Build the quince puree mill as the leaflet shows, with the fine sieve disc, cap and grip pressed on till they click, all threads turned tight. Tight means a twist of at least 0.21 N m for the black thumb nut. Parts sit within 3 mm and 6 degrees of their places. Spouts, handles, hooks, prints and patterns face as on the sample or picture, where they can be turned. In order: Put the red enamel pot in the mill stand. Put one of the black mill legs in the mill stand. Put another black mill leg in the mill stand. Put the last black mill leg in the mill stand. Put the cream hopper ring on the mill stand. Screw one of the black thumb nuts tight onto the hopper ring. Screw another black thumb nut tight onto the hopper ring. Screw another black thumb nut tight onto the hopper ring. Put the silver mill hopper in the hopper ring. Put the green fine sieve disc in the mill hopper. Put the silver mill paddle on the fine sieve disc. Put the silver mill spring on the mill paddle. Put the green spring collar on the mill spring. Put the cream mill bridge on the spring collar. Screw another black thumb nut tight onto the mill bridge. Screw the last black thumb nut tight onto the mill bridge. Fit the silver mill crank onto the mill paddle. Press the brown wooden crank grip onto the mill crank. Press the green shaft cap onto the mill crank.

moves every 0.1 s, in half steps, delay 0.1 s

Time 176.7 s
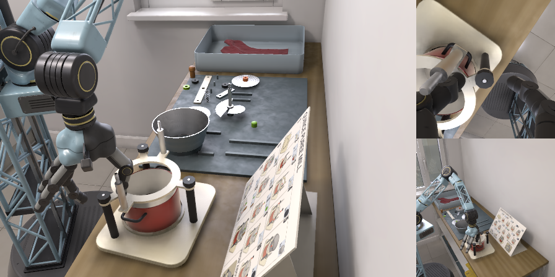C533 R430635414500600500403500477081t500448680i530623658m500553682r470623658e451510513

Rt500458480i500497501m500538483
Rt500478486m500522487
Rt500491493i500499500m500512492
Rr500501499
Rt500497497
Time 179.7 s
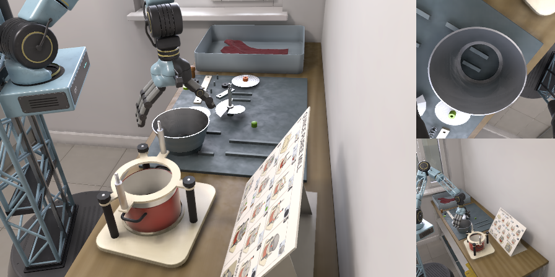C533 R466641506499600500404499472152t500390665i530609666m500609666r470608666e429510596

R501518504
hold
hold
hold
R502506499
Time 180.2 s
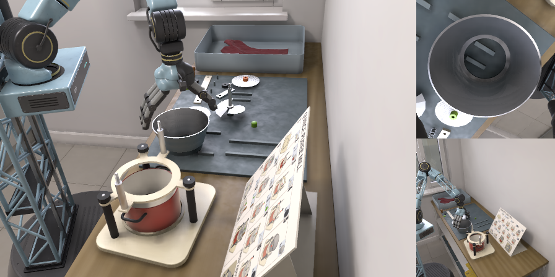C533 R467645508500600500404500471152t500390664i530609666m500609666r470608666e430511597

R502516499
R500526500
R499532498t500499500i500498501m500496502
R499528498t500503503i500495504m500493505r500497503
R502520499
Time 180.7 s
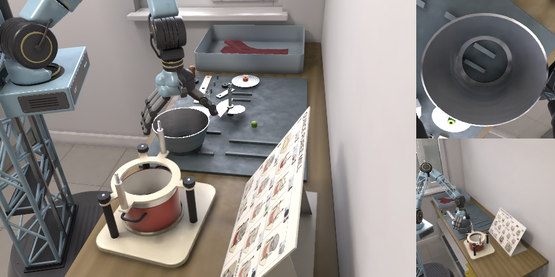C533 R467651508500600500404500471152t500389664i530608666m500607667r470608666e433513596

R500510500t500506504i500496503r500497503
Rt500506505i500495504m500495504r500495504
Rt500506504i500495504m500494504r500495504
Rt500505504i500495504m500494504r500494504
Ri500493504m500497501r500494504
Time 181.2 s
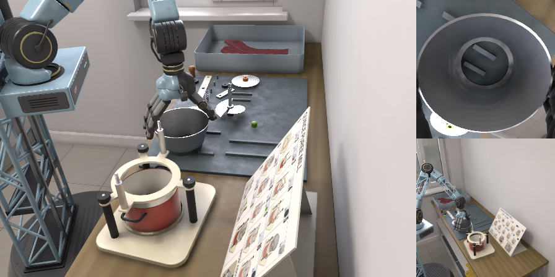C533 R467653508500600500404500471152t500395669i530601672m500600673r470602671e435514596

Ri500492504r500494504
Ri500493504r500494504
Rt500503501i500494503m500499500r500494503
Ri500500499r500493503
Rt500510505i500497501m500498501r500496501
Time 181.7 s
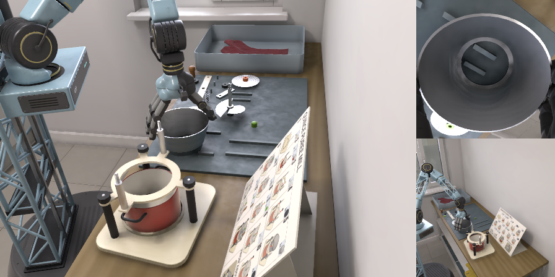C533 R467652508500600500404500471152t500396669i530595676m500599673r470595676e435514595

Rt500518509i500493503m500494503r500494503
Rt500525511i500488505m500490505r500490504
Rt500526511i500487505m500488505r500488505
hold
R498500501
R498492501
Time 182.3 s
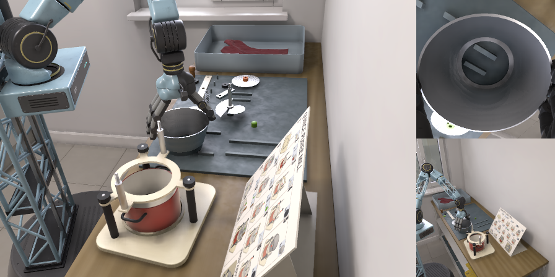C533 R467652508500600500404500471152t500398671i530594676m500598673r470594676e435514595

R499480498e490496506
R499458493e480486507
R498438489e470474502
R494418471e468462491
R490408455e472460480
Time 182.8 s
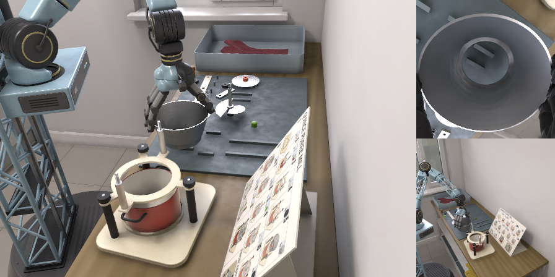C533 R467643507500600500404500471152t500399671i530594676m500598673r470594676e431511596

R490404445e476460473
R490404443e479464473
R489404441e481468472
R489406441
R489406441
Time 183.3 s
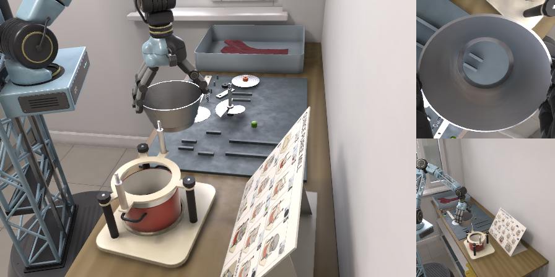C533 R464618492500600500404500471152t500399671i530594676m500598673r470594676e424501590

R488406444
R488414447t500523510i500487505m500488505
R491424453
R493446458
R493466461
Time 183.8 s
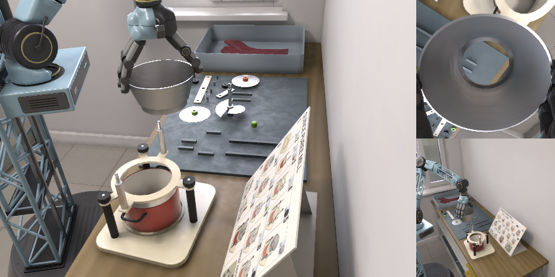C533 R461596479500600500404500471152t500399671i530594676m500598673r470594676e420494582

R489484448e518494463
R486492432e528494447
R483498414e532494430
R480500404e533494419
R479500399e532498414
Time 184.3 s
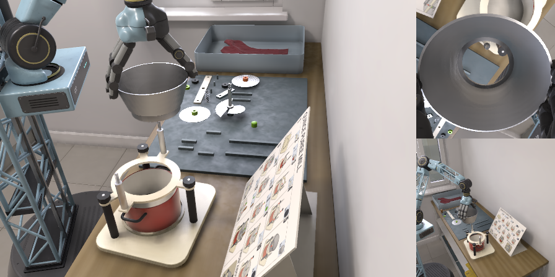C533 R457593462500600501404500471152t500399671i530594676m500598673r470594676e425491570

R479498399e530500416
R480498404e527504418
R481500408e527506421
R485514425e524510436
R489530451e523514453
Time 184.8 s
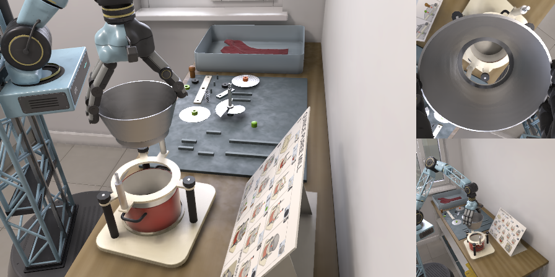C533 R452594437500600501404500471152t500399671i530594676m500598673r470594676e433492548

R495556476e525518471
R499578493e530524479
R500586500e531526484
R500576503e528524486
R497556503e521518490
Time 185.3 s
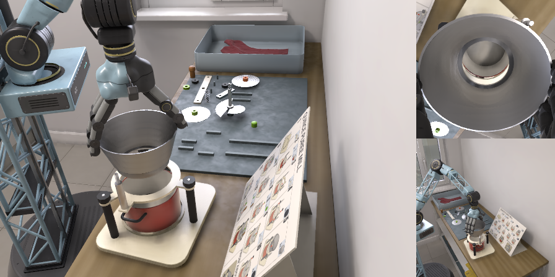C533 R452612432500600501404500471152t500399671i530594676m500598673r470594676e440497538

R498534501
R498516501
R500504500t500522509i500486505m500487505
hold
hold
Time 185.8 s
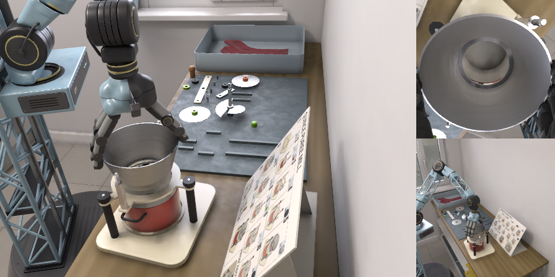C533 R451619432500600500404500471152t500398671i530593676m500598673r470594676e444500536

hold
R501500502
R500504500
R500506500
R500508500
R500508500
